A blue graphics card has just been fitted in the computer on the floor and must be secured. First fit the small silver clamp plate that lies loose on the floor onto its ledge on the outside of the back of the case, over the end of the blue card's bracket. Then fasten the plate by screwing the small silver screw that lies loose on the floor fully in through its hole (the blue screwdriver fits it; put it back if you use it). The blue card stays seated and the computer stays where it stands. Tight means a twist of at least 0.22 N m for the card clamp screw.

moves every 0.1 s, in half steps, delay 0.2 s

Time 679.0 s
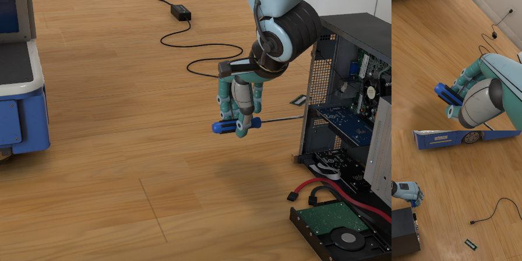C529 R523621479504600507462495592019t518538648i526575649m504574649r485571645l467571630e475476458

Re472520507
Re470524507
R504498500504502500500
R506498499517502506500
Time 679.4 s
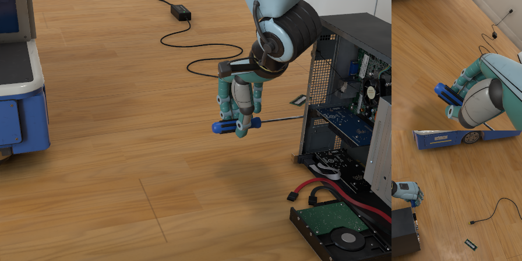C529 R523621479504600507462495592019t518538648i525575649m504574649r485571645l467571630e472478459

R506500494530502509500
R507500493536500510500
R505500491534500509500e460612473
R501496494529500506500e468592480
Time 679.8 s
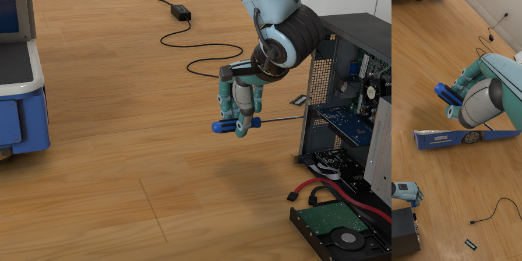C529 R523621479500599516463485592019t518538648i525575649m504574649r485571645l467571630e467490456

Re481558486
R499496497511502502500e488530493
R500498500e495512497
Re499506497
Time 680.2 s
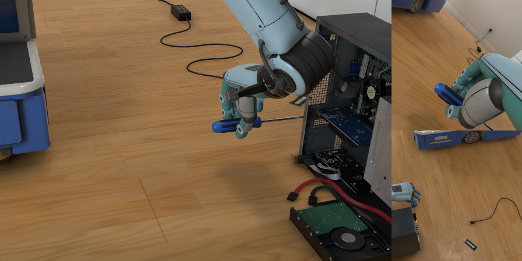C529 R523621478497595530463471588019t519538648i525575649m504574649r485571645l467571630e463501454

hold
hold
hold
R497502501492500498500
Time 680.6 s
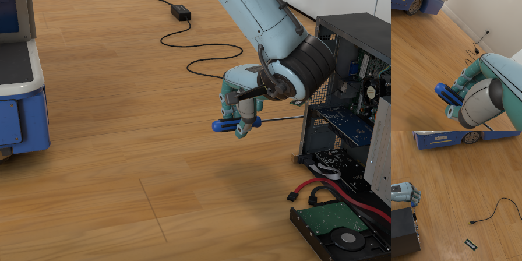C529 R523621479496595531464470588019t518538648i525575649m504574649r485571645l467571630e462502453

R493502500484500495500
R491500499484500495500
R491498499e529440502
Re516470501
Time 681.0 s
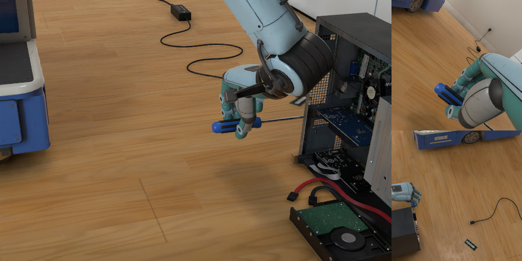C529 R523621478498597526463475590019t518538648i525575649m504574649r485571644l467571630e466494454

hold
hold
hold
R500500504484500495500e528448512
